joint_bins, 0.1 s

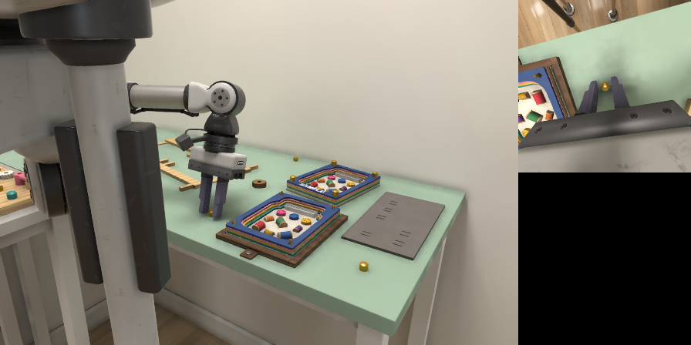R joints -47 96 82 136 65 96 110, 491 -103 16, -24 8 -97, 35 94 0, 24. Torso joints 543. Base. Camera -205 -377 371, 91 23 -35, 25 -97 1

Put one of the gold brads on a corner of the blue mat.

128 128 128 128 128 128 128 23 128 128 128 128
